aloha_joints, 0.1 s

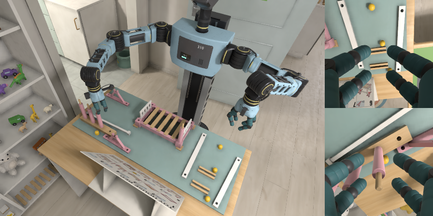R joints 89 40 -88 63 89 -91 -37, 591 -290 184, 0 1 -100, 49 87 1, 34, tips 19 -25 131, 19 25 131, -19 25 131, -19 -25 131. L joints 94 73 -71 106 98 -112 -64, 423 355 319, 0 0 -100, 15 99 0, 19, tips 19 17 131, 19 -17 131, -19 -18 131, -19 18 131. Torso joints 697. Base. Camera 1044 308 961, -60 -31 -74, -50 86 5
[1.648, 1.283, -1.234, 1.854, 1.714, -1.954, -1.116, 0.17, 0.019, 0.017, 0.131, 0.019, -0.017, 0.131, -0.019, -0.018, 0.131, -0.019, 0.018, 0.131, 1.553, 0.691, -1.533, 1.107, 1.558, -1.584, -0.642, 0.31, 0.019, -0.025, 0.131, 0.019, 0.025, 0.131, -0.019, 0.025, 0.131, -0.019, -0.025, 0.131, 0.697, 0.000, 0.000, 0.000]

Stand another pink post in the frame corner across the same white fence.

[1.648, 1.283, -1.234, 1.855, 1.714, -1.954, -1.116, 0.17, 0.019, 0.018, 0.131, 0.019, -0.017, 0.131, -0.019, -0.018, 0.131, -0.019, 0.018, 0.131, 1.542, 0.691, -1.536, 1.108, 1.548, -1.571, -0.639, 0.31, 0.019, -0.025, 0.131, 0.019, 0.025, 0.130, -0.019, 0.025, 0.131, -0.019, -0.025, 0.131, 0.697, 0.000, 0.000, 0.000]
